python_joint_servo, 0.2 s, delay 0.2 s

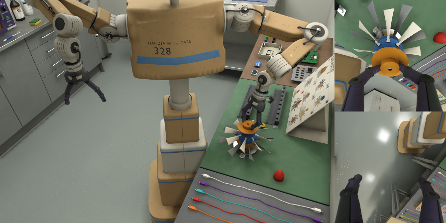R joints -15 131 20 133 -61 28 63, 272 -385 1167, 0 0 -100, 0 100 0, 126, tips 0 -74 146, 0 74 147. L joints 55 71 -86 132 -59 -24 -18, 235 298 937, 10 -24 -97, 93 38 0, 37, tips 0 26 146, 0 -27 146. Torso joints 639. Base. Camera 1166 -28 1809, -77 -3 -63, 2 100 -8
right.servo_j([-0.264, 2.292, 0.348, 2.316, -1.059, 0.487, 1.102])
right.gripper.move(0.126)
right.move_thumb(0.000, -0.074, 0.146)
right.move_index(0.000, 0.074, 0.147)
left.servo_j([0.959, 1.244, -1.498, 2.312, -1.024, -0.422, -0.312])
left.gripper.move(0.037)
left.move_thumb(0.000, 0.026, 0.146)
left.move_index(0.000, -0.027, 0.146)
torso.move(0.639)
base.move(0.000, 0.000, 0.000)

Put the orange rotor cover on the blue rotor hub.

left.servo_j([0.945, 1.227, -1.504, 2.299, -1.015, -0.427, -0.334])
left.gripper.move(0.022)
left.move_thumb(0.000, 0.010, 0.141)
left.move_index(0.000, -0.003, 0.138)
